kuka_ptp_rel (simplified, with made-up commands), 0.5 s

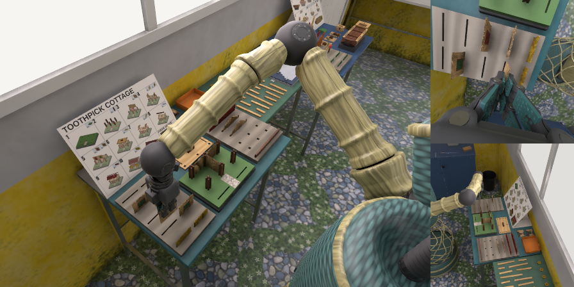R joints 122 14 66 111 -65 -67 -7, 588 128 131, 1 0 -100, -100 -4 -1, 3. Torso joints 511. Camera 193 370 890, 45 -52 -72, -74 -68 3

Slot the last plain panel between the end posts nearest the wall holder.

PTP_REL {A1 7.55, A2 6.56, A3 -5.24, A4 1.72, A5 5.51, A6 -0.12, A7 25.73}
GRIP(0.0)
